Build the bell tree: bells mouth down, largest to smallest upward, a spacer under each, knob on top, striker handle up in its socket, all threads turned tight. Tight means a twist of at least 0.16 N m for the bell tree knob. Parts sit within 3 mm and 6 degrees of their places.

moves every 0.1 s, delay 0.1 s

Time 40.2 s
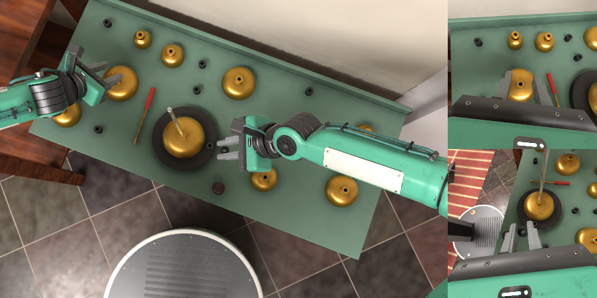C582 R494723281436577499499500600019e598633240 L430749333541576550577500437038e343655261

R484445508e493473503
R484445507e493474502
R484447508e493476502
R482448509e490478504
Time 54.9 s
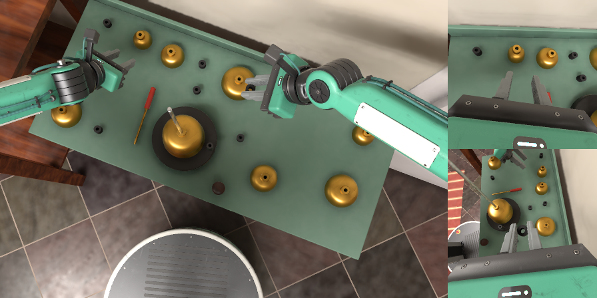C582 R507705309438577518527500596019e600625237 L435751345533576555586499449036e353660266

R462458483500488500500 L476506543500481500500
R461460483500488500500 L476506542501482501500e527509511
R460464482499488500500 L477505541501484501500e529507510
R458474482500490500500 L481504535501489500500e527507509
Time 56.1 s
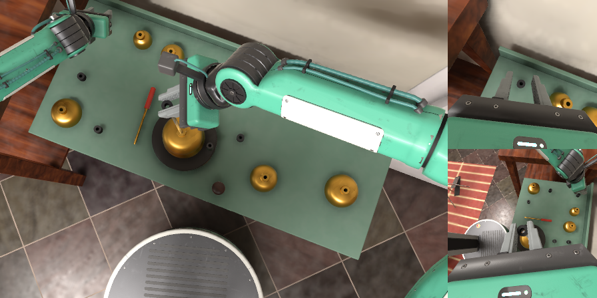C582 R470681294436577499499500600019e582611250 L419756375510577563599500484036e369666272

hold
R501499499
L501498498
R501500499
hold
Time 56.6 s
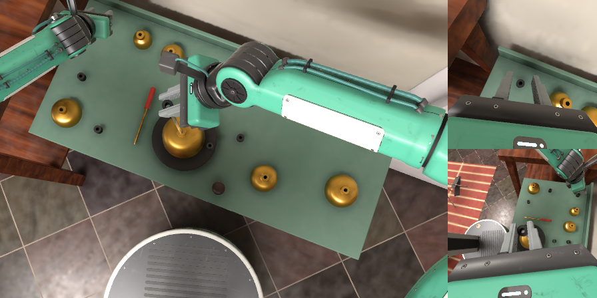C582 R470681294436577499499500600019e582612250 L419756375510577563599500484036e369666272

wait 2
R500501498
R500503498
R500504498
R500504498
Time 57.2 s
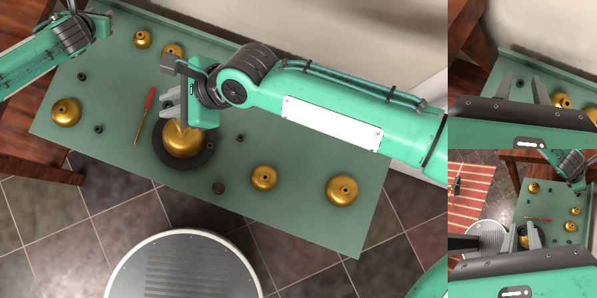C582 R470682294436577499499500600019e582612250 L419756375510577563599500484036e369666272

R500504499
R500504499
R500502499
hold
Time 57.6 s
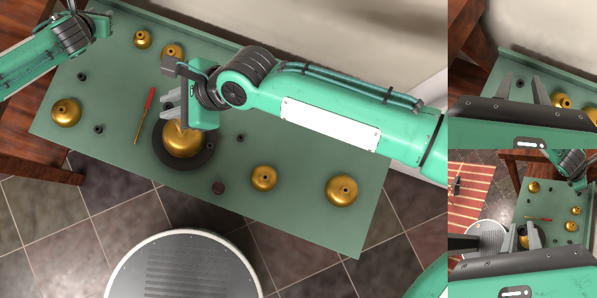C582 R470684294436577499499500600019e582613250 L419756375510577563599500484036e369666272

hold
R500509499
R500519499e497511505
R500532498e496517507
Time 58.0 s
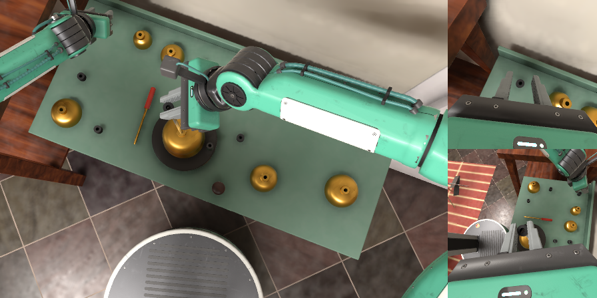C582 R470686294436577499499500600019e582614250 L419755375510577563599500484036e369666272

R500540499e494522509
R500549498e494530510
R501552499e492531510
R501553499
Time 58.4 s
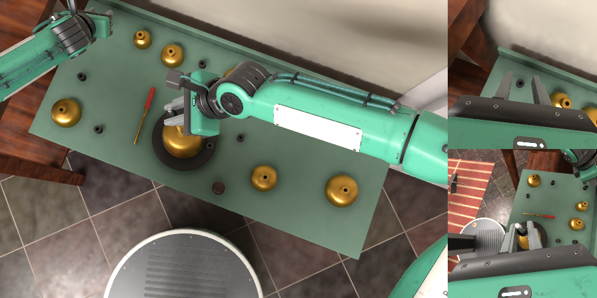C582 R470703294436577499499500600019e580622254 L419755375510577563599500484036e369666272

R500553498
R500552498e490538507
R501549498e491534505
R501541498
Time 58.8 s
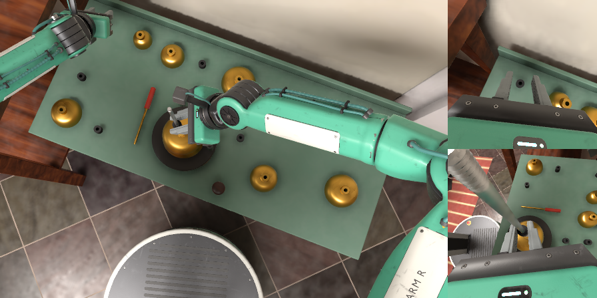C582 R470725294436576499498501600019e577637257 L419755375510577563599500484036e369666272

R500532498
R501521498
R501513498
hold
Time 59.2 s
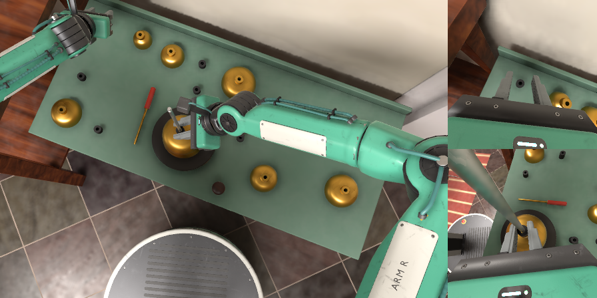C582 R470739294435576499499500600019e575647257 L419756375510577563599500484036e369666272

R500501498
hold
hold
R500500498500500499519
hold
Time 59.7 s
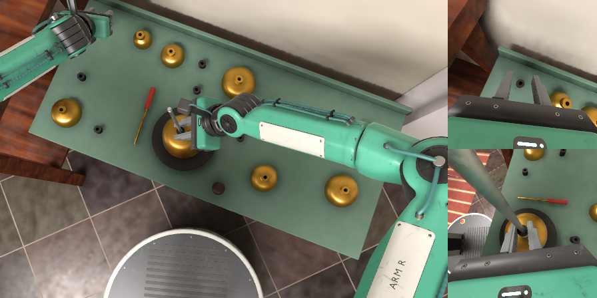C582 R470741294435576499499500600019e575648257 L419756375510577563599500484036e369666272

R500499499
hold
R505497500
R515494499
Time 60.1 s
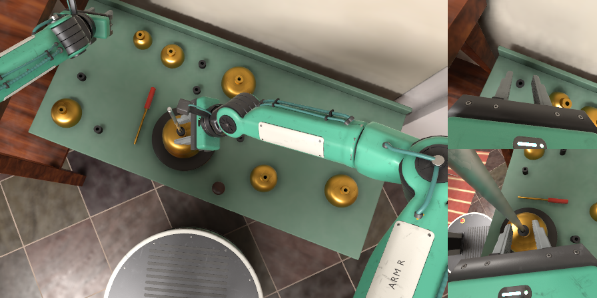C582 R470741294436577499499500600038e574648258 L419756375510577563599500484036e369666272

R527493503500502501500e520500488
R537493511500506501500
R538498523500510500500
R535505536500515500500
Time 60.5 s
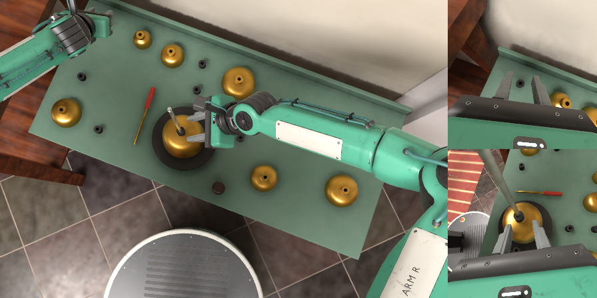C582 R480739296435576502503500600038e582647253 L419755375510577563599500484036e369666272

R530510545500518500500e501509498
R529512548500519499500e496506502
R528511549501519499500e493508504
R529511548501519500500e492511504
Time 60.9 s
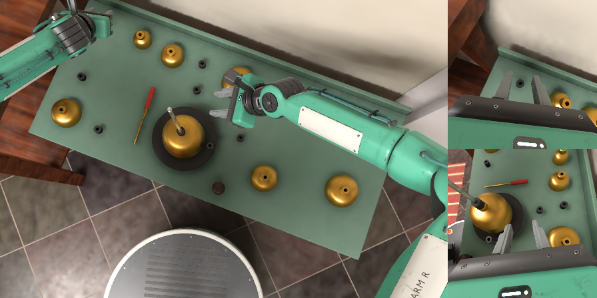C582 R493742314438577516526501597038e585649251 L419756375510577563599500484036e369666272

R525509542501516500500
R521508533500511500500
R514504521500506500500
R506501509
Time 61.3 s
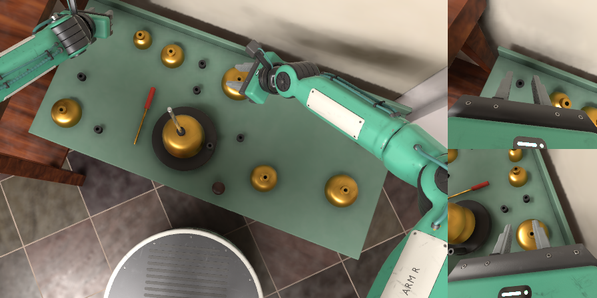C582 R504747332443577530547501588038e582653252 L419755375510577563599500484036e369666272

R501499502501501499500
hold
hold
hold
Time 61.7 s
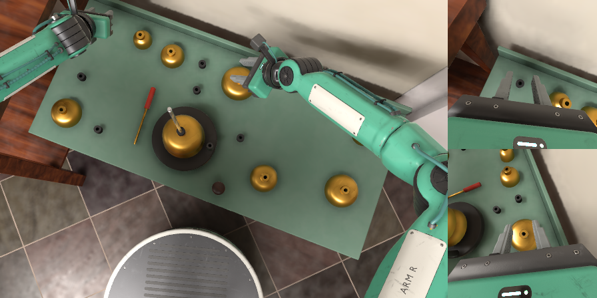C582 R506748334444577531549500587038e581654252 L419755375510577563599500484036e369666272

R499508498
R499517497
R499522496
R500521497
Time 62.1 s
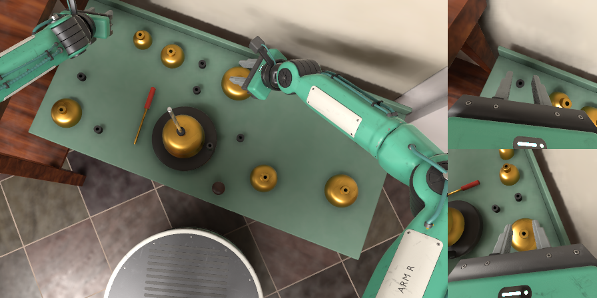C582 R505751334444577531549500587038e580657252 L419756375510577563599500484036e369666272

R500519498e492518499
R500514498e492514501
R500507499
hold
